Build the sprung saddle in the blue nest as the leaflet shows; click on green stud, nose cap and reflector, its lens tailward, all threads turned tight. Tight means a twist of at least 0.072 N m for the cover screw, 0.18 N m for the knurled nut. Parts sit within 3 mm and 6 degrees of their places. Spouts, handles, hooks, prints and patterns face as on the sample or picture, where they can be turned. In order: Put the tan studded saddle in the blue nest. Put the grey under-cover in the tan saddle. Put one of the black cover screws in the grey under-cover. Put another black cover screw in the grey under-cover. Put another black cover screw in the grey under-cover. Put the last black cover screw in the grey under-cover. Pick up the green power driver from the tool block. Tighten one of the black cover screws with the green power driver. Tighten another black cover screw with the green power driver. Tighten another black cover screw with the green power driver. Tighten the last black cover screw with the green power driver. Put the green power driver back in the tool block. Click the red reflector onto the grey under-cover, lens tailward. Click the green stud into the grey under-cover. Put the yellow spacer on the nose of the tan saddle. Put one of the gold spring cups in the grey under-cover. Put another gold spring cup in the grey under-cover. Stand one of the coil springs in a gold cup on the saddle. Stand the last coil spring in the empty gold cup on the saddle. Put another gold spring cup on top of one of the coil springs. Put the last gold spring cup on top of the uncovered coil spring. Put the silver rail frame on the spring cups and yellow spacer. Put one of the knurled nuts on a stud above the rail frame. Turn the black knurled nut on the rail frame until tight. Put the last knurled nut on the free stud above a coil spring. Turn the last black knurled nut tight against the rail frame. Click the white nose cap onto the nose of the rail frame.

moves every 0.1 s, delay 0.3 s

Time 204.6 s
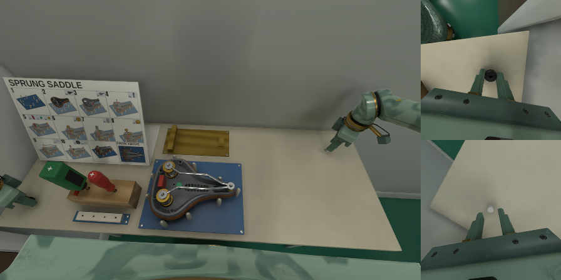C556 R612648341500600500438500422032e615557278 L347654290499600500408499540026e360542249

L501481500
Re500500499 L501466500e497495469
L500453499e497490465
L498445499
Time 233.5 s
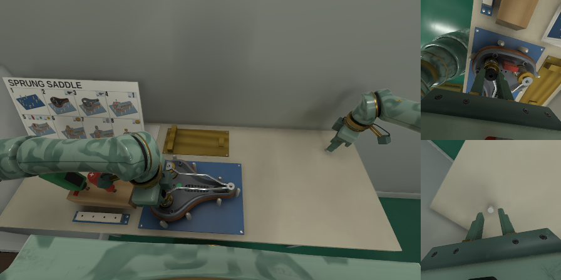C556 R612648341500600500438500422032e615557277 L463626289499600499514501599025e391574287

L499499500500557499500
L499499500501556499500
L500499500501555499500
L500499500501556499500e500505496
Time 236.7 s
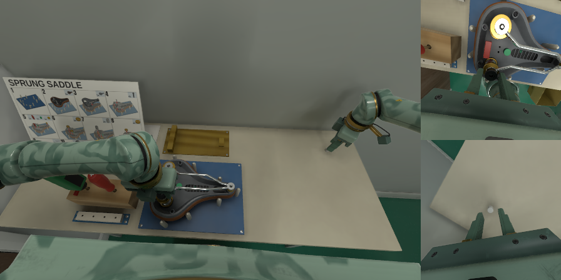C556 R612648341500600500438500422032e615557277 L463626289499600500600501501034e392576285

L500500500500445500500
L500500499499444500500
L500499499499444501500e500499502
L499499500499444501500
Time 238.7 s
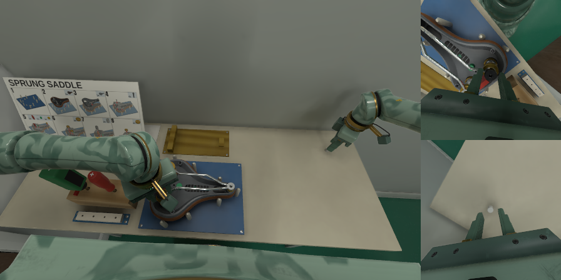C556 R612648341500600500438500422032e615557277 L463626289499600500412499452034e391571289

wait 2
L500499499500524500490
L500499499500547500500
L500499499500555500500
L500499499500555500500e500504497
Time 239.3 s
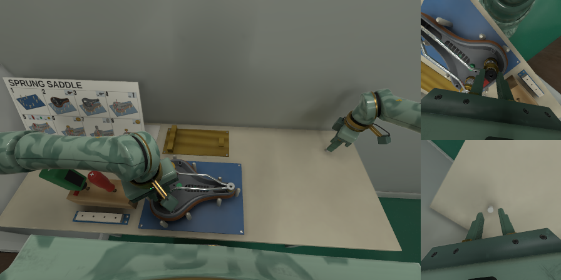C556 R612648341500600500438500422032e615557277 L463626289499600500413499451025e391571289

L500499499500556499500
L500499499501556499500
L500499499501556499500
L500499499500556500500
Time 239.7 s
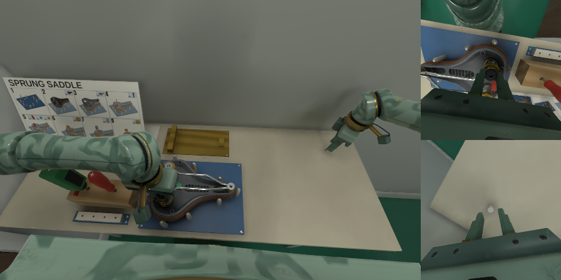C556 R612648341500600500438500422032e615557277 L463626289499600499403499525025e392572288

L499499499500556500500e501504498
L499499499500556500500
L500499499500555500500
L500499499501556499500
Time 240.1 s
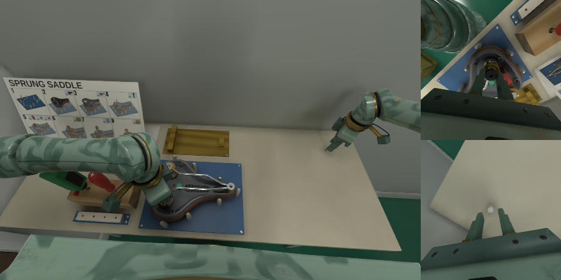C556 R612648341500600500438500422032e615557277 L463626289499600500453500588025e392573288

L500499499501557499500e500504497
L500499500500556500500
L499499499500555500500
L499499499501556499500
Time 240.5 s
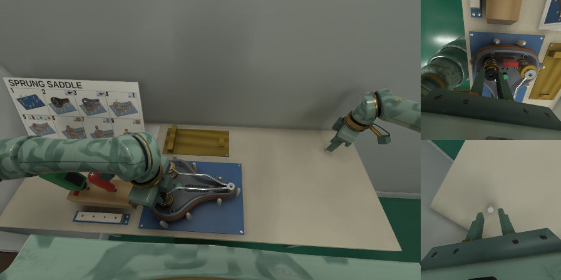C556 R612648341500600500438500422032e615557277 L463626289499600500535501594025e392574287

L500499499501556499500e500505496
L500499499500556499500
L500499500500556499500
L500499500500553499500e500504496
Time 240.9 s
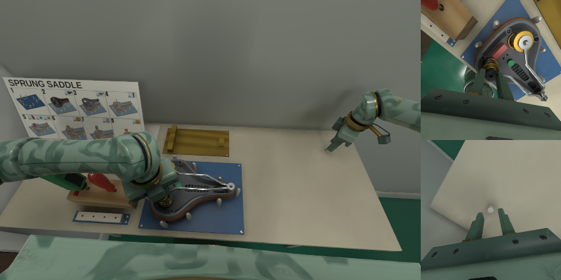C556 R612648341500600500438500422032e615557277 L463626289499600500593501537025e392575286

L500499500500539499500
L500499499500522499500
L500499499500514499500
L500499499500513500500
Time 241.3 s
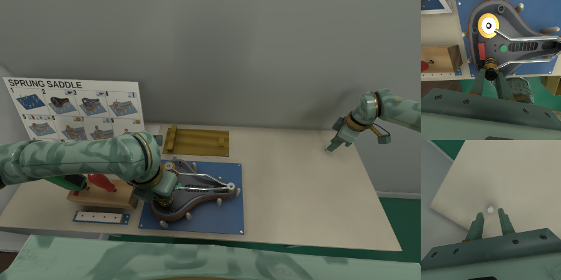C556 R612648341500600500438500422032e615557277 L463626289499600499591501458025e392577285

L500499499500513500500
L500499500500513500500
L500499500500513500500
L500499500500513499500
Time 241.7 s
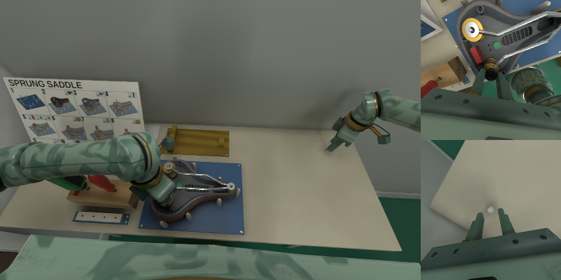C556 R612648341500600500438500422032e615557277 L463626289499600500576501435025e392578284

L500499500500513499500
L500499499500513500500
L500499499500513500500
L500499499500513500500
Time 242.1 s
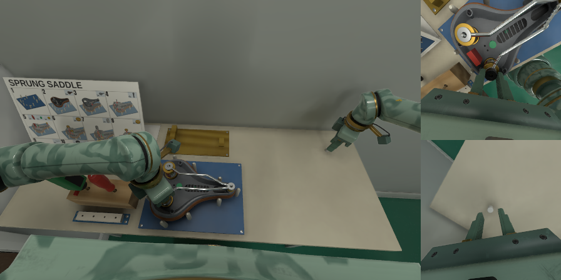C556 R612648341500600500438500422032e615557277 L463626289499600500563500422025e392578284

L500499500500513500500
L500499500500513500500
L500499500500513500500
L500500500500499500500
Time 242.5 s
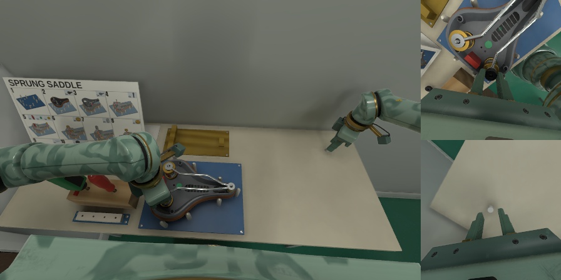C556 R612648341500600500438500422032e615557277 L463626289499600500548500412025e392578284

hold
hold
hold
hold
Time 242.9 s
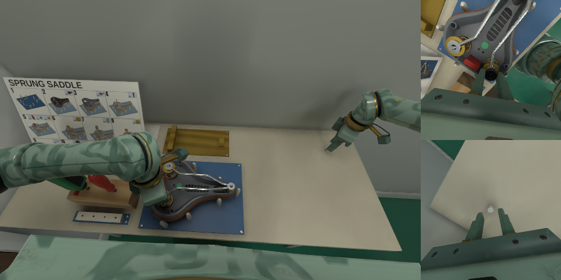C556 R612648341500600500438500422032e615557277 L463626289499600500538500407025e392578284

L500500500500499500510
L500500500500500500509
L500499499500500500500
L500493499
L499487499500498500505
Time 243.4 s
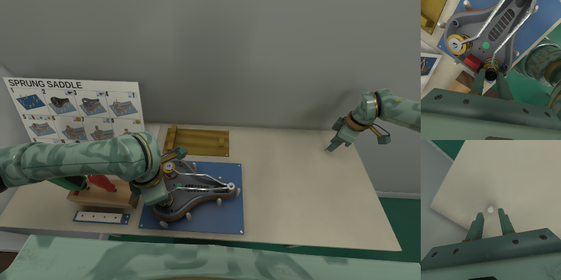C556 R612648341500600500438500422032e615557277 L463626289499600500540500409035e392578284

L496480502500493500500
L491477505500488500500
L484484510500484500500
L477495515500482500500
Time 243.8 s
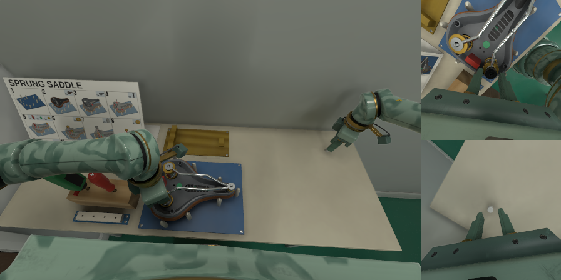C556 R612648341500600500438500422032e615557277 L463623289499600500541500409039e392576286

L470503520500482500500
L468506522500483500500
L467506522500483500500
L467506522500483500500
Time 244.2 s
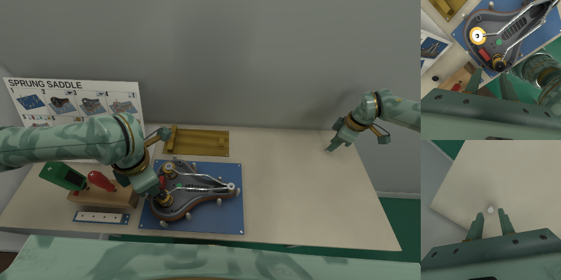C556 R612648341500600500438500422032e615557277 L457617293499600500561500421039e386569285

L467507522500483500500
L467507522501482500500
L468506521501482501500
L469505519500483501500
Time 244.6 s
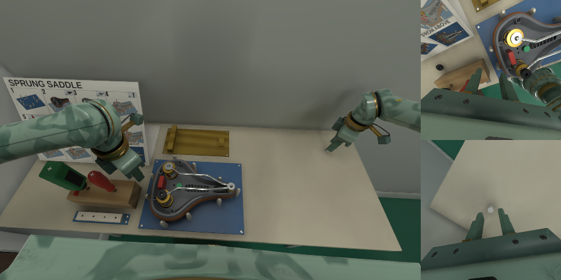C556 R612648341500600500438500422032e615557277 L442620303499600499579500439039e376564276

L470505517500483500500
L471505515501482500500
L473505513501482500500
L474504512501483500500
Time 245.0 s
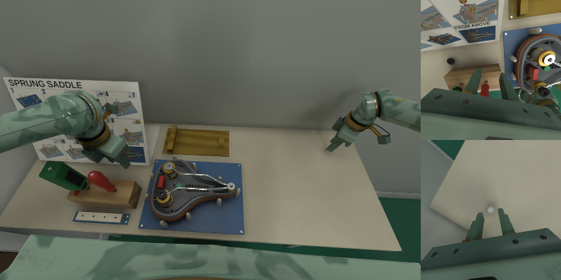C556 R612648341500600500438500422032e615557277 L428622312499600499592501462039e371560270

L468505511500485500500
L459507510500487500500
L455510501500486500500
L455513491501484501500
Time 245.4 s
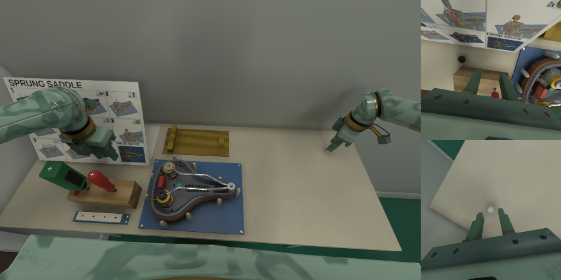C556 R612648341500600500438500422032e615557277 L416625318500600500599500488039e368557266

L466518489501484501500
L478524491500483500500
L487528494500483500500
L493528497500484500500
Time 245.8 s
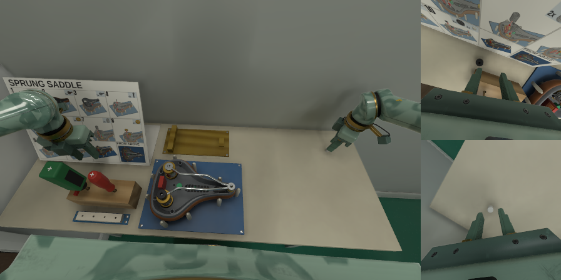C556 R612648341500600500438500422032e615557277 L398629318499600499600501510039e364552259

L497523498500487500500
L499518499500491500500
L500512499500494501500
L501508500501496500500
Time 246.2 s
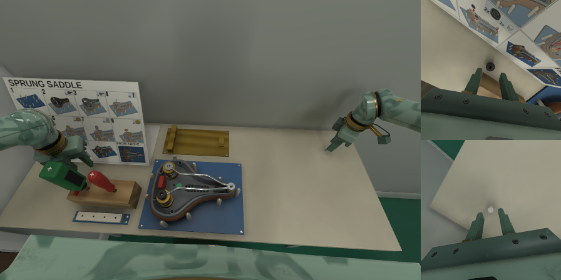C556 R612648341500600500438500422032e615557277 L391641315500600499594501534039e364554257

L500504500501498500500
L500502499500499500500
L500501499
hold
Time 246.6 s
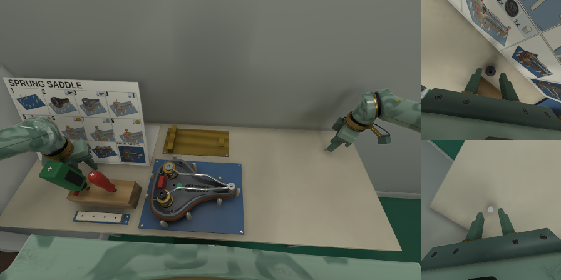C556 R612648341500600500438500422032e615557277 L390647315499600500590501544039e365557257

hold
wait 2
L501504498
L503508496
L503511496
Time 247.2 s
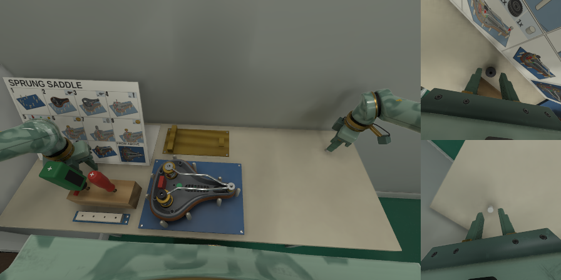C556 R612648341500600500438500422032e615557277 L390648315499600500589501545039e365557258

L501511498
L500509499
L500507500
L500505500
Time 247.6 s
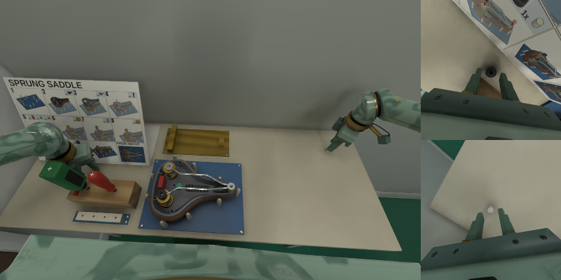C556 R612648341500600500438500422032e615557277 L391651314499600500589501545039e366559258

hold
L500501499
L500500500500500500481
hold
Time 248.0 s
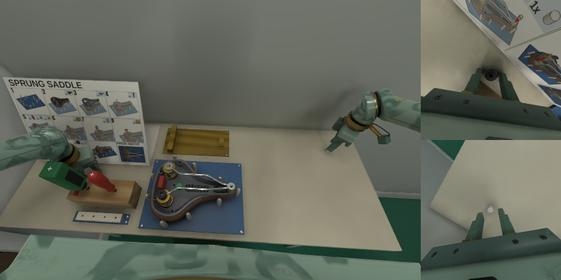C556 R612648341500600500438500422032e615557277 L391654314499600500589501545039e366561258

L500499500
hold
L500498499500500500492
L500491499
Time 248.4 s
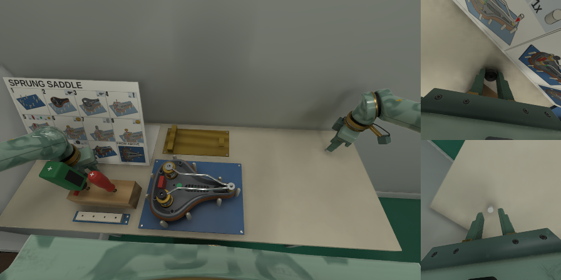C556 R612648341500600500438500422032e615557277 L391654314499600500589501545026e367561258

L500481500
L500466500
L501454500
L505450505500499500500
L510452511500497500500
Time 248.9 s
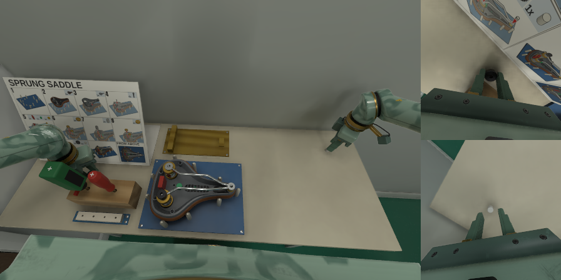C556 R612648341500600500438500422032e615557277 L391651314499600500589501545026e366559258

L517465520499491500500
L526478527499485500500
L537486526499483500500
L544489518500483500500
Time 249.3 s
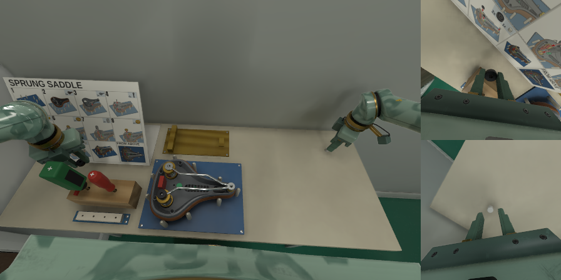C556 R612648341500600500438500422032e615557278 L393630316499600500588501547026e363550256

L539491508500483500500
L530493501500483500500
L525495497500482499500
L524495495500481499500
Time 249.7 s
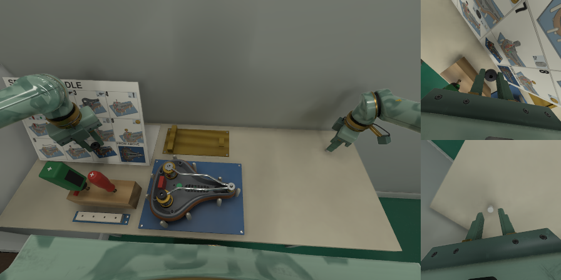C556 R612648341500600500438500422032e615557277 L408623326499600499575501566026e369557267

L525495494500482500500
L526494493499482500500
L528494492499481500500
L528494491500481500500
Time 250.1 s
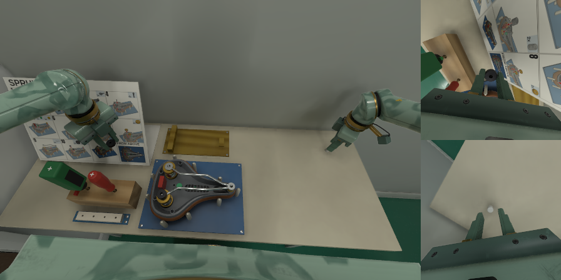C556 R612648341500600500438500422032e615557277 L420621326499600500554500584026e372559273

L530494489500481500500
L531493488499482499500
L531493488499482500500
L531493488500481500500
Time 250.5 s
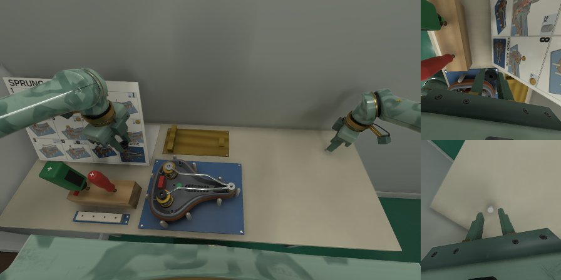C556 R612648341500600500438500422032e615557277 L432618323499600500529500596026e376561278

L532493489500481500500
L532493488499482500500
L531494488499482500500
L529494489500482500500
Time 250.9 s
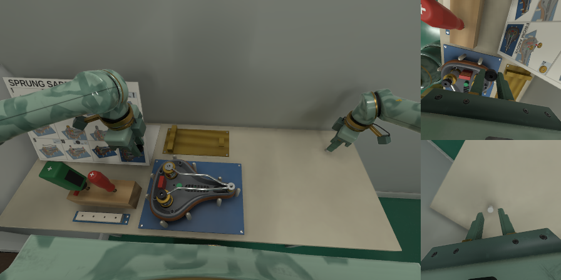C556 R612648341500600500438500422032e615557277 L446615318499600500502500600026e382561286

L524496491500484499500
L517499493500488499500
L510503496500493500500
L506506497
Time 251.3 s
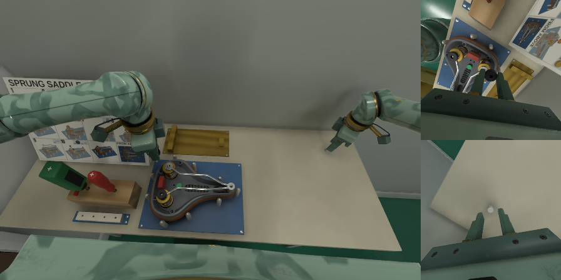C556 R612648341500600500438500422032e615557277 L459613314498600500475500597026e391560294

L503506498
L501505499
hold
hold
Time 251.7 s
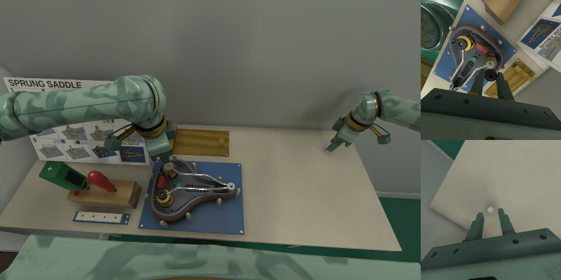C556 R612648341500600500438500422032e615557277 L465614312499600500463500593026e395561297

hold
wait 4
L500499500500477500500
L500499500500453500500e499495501
L500500500499445500500
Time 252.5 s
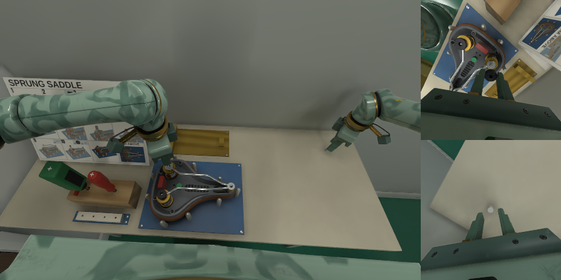C556 R612648341500600500438500422032e615557277 L465615312499600500464500593026e395562297

L500500499499445500500
L500499499500445500500
L500500499500449500500
L499504500500468500500
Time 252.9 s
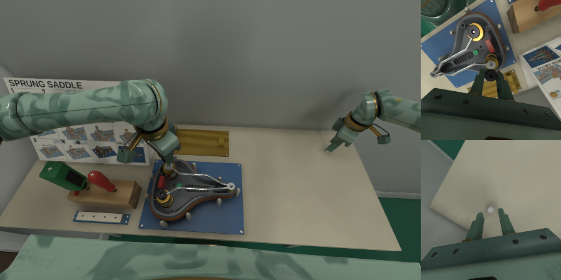C556 R612648341500600500438500422032e615557278 L465616312499600500420499560026e395560297

L499508500500488500500e499507498
L499510499
L499511499501500500500
L499512499
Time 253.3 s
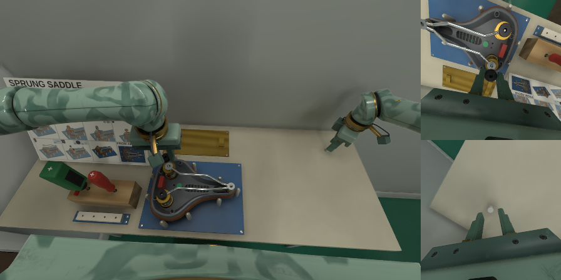C556 R612648341500600500438500422032e614557278 L465616312499600500400499496026e395557298

L499512499
L499511499500499499500
L500509500
L500506501501500500500
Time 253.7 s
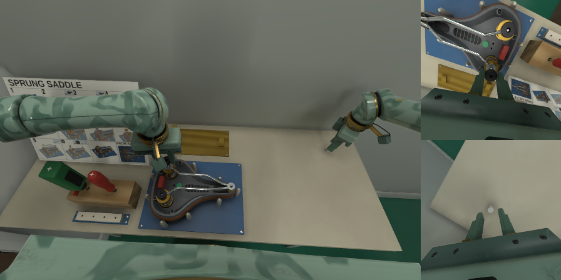C556 R612648341500600500438500422032e615557277 L464621312499600501400499494026e394560297

L500503501
hold
hold
L499501501500522500490
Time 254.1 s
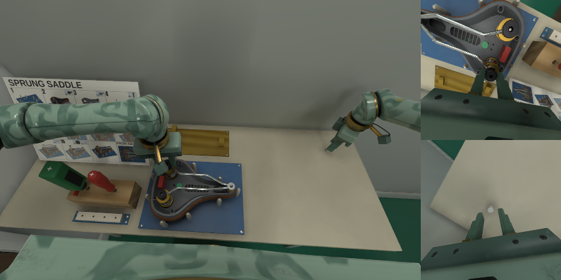C556 R612648341500600500438500422032e615557277 L464625312499600501400500493026e394563296

L499501501500544500500
L499501501501552500500
L499500501501553500500
L499500501501553501500
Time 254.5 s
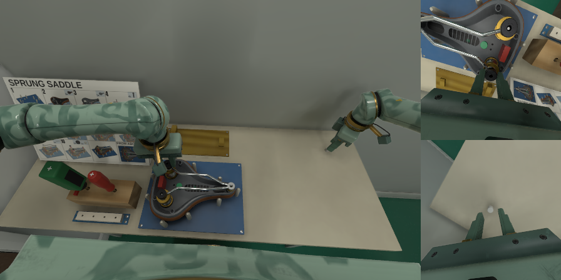C556 R612648341500600500438500422032e615557278 L464626312499600501400499506025e394563296

L499500501501554501500e501507497
L499500501502553501500
L499500501502553500500
L499500501501554500500
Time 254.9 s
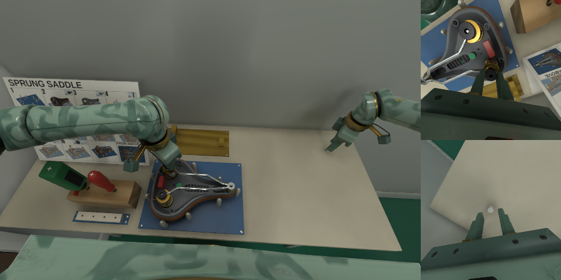C556 R612648341500600500438500422032e615557277 L464626312500600500433500575025e394564295

L499500501502553501500
L499500502502553501500
L499500502502553500500
L499500502502553500500
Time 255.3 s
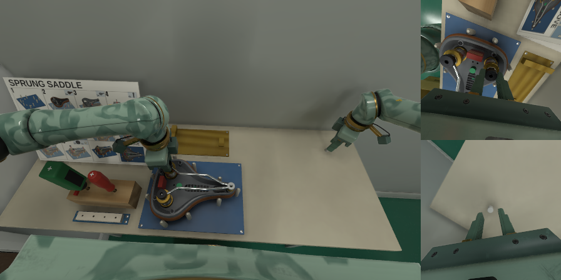C556 R612648341500600500438500422032e615557278 L464626312500600500506500600025e394567294

L499500502502553500500
L499500502502553500500e500507496
L499500502502553500500
L499500502502554500500
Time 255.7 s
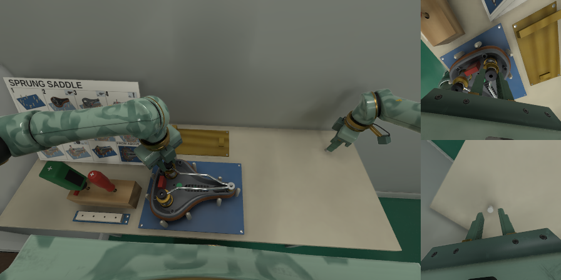C556 R612648341500600500438500422032e615557278 L464626312499600500575500566025e395568294

L499500502501554500500
L499500502501553500500
L499500502502554500500
L499500502502553500500e501507496
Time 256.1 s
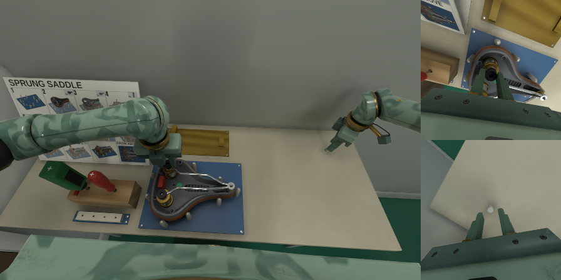C556 R612648341500600500438500422032e615557278 L464626311500600500600500492025e395570292

L500500502502553501500
L500500502502553501500
L500500502502553500500
L499500502501549500500
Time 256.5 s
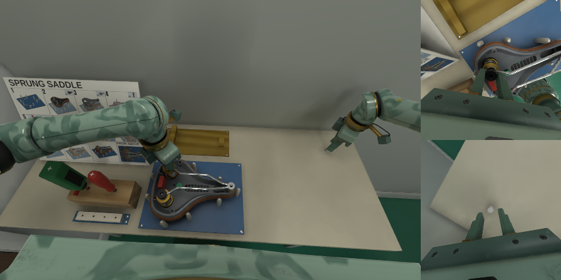C556 R612648341500600500438500422032e615557278 L464626311500600500565500424025e395572291

L500500502501545500500e502509495
L499500502502534500510e505518490
L499500501502516500509
hold
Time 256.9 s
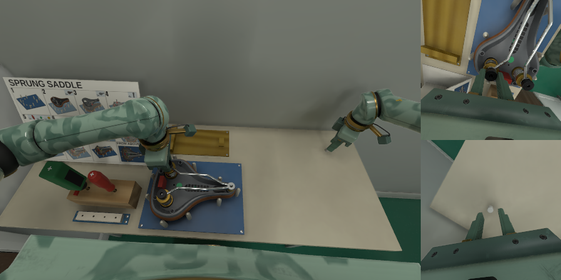C556 R612648341500600500438500422032e615557278 L464626312500600500494500400025e395573291

hold
L500499500500488500500
L500499500499466500500
L500500500499450500500e500497502
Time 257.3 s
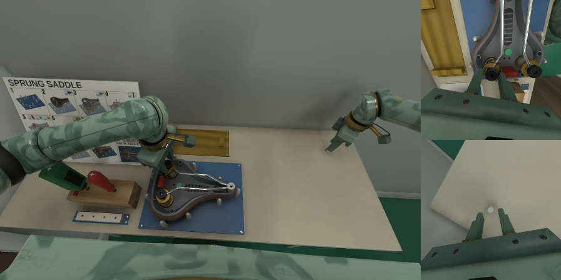C556 R612648341500600500438500422032e615557277 L464626312500600501465501407034e396578288

L500500499500444500500
L500499499500445500500
L500499500499445499500
L500500500499444499500
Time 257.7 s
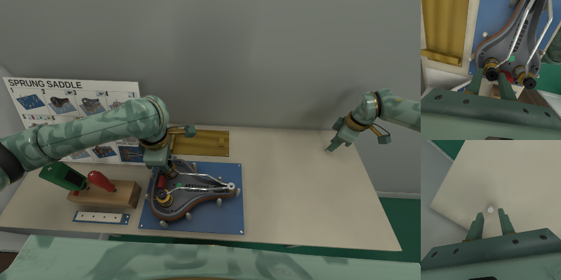C556 R612648341500600500438500422032e615557277 L464626312499600501508501400034e396577289

L500500499500444500500e500497502
L500499499500445500500
L500499499499444499500
L500500500499444499500
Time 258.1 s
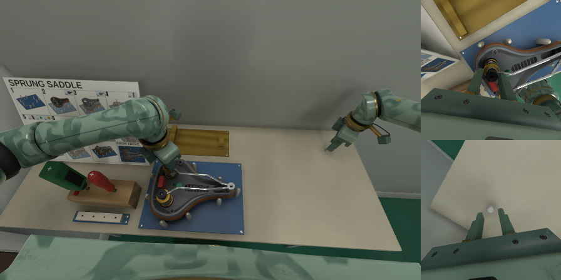C556 R612648341500600500438500422032e615557277 L464626312500600501579501439034e395574290

L500500500499444500500
L500500499499444500500e500498502
L500499500500444500500
L500499499500445500500
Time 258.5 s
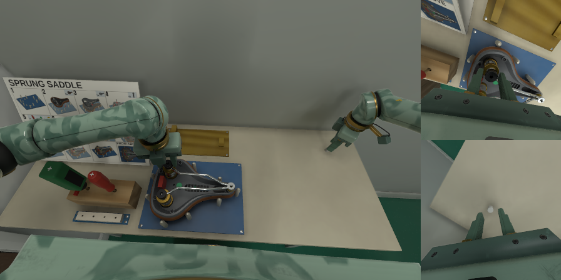C556 R612648341500600500438500422032e615557277 L464626312500600501598500517034e395572291

L500499499499445500500
L500500500499444499500
L500500500499445499500e499498500
L500500499499445500500
